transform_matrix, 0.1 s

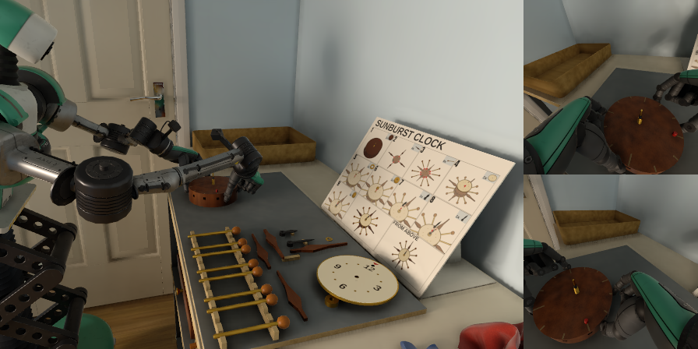R 622 -80 43, -34 36 -87, 75 67 -1, 32, tips 10 15 124, 14 79 121, 6 45 62, -10 43 56, -22 42 51. L 541 15 47, 34 -35 -87, -73 -68 -1, 60, tips 8 6 124, 12 -92 126, 6 -45 63, -10 -43 56, -22 -42 50. Base. Camera 398 -1029 457, 29 89 -34, 95 -30 3
right matrix: -0.574 0.746 -0.337 0.622 0.652 0.666 0.363 -0.080 0.495 -0.011 -0.869 0.043; gripper: 0.032; thumb: 0.010 0.015 0.124; index: 0.014 0.079 0.121; middle: 0.006 0.045 0.062; ring: -0.010 0.043 0.056; little: -0.022 0.042 0.051
left matrix: 0.589 -0.735 0.337 0.541 -0.646 -0.678 -0.351 0.015 0.486 -0.011 -0.874 0.047; gripper: 0.060; thumb: 0.008 0.006 0.124; index: 0.012 -0.092 0.126; middle: 0.006 -0.045 0.063; ring: -0.010 -0.043 0.056; little: -0.022 -0.042 0.050
base: 0.000 0.000 0.000

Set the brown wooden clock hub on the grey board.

right matrix: -0.616 0.699 -0.363 0.620 0.609 0.715 0.343 -0.075 0.499 -0.010 -0.866 0.043; gripper: 0.017; thumb: 0.016 0.022 0.124; index: 0.016 0.070 0.119; middle: 0.006 0.045 0.063; little: -0.021 0.042 0.051
left matrix: 0.621 -0.695 0.362 0.542 -0.608 -0.719 -0.337 0.006 0.495 -0.011 -0.869 0.046; gripper: 0.045; thumb: 0.015 -0.009 0.127; index: 0.015 -0.077 0.127; little: -0.021 -0.042 0.051
